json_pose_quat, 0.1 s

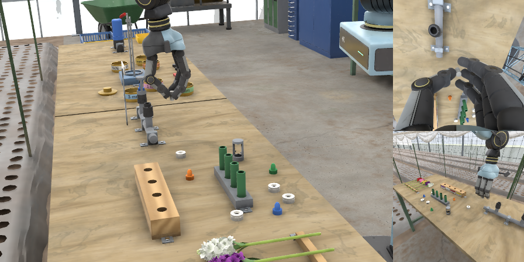R 680 44 167, -11 -4 -99, -96 -27 12, 8, tips 0 -17 175, 30 6 176, 0 15 178, -30 3 177. Camera 566 1678 604, 3 -94 -33, -100 -1 -5
{"arm": {"position": [0.680, 0.044, 0.167], "rotation": [0.048, 0.795, -0.604, -0.032], "gripper": 0.008, "thumb": [0.000, -0.017, 0.175], "index": [0.030, 0.006, 0.176], "middle": [0.000, 0.015, 0.178], "ring": [-0.030, 0.003, 0.177]}}

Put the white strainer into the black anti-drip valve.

{"arm": {"position": [0.721, 0.004, 0.172], "rotation": [0.046, 0.795, -0.604, -0.029], "gripper": 0.000, "thumb": [0.000, -0.013, 0.174], "middle": [0.000, 0.009, 0.176], "ring": [-0.030, 0.003, 0.176]}}
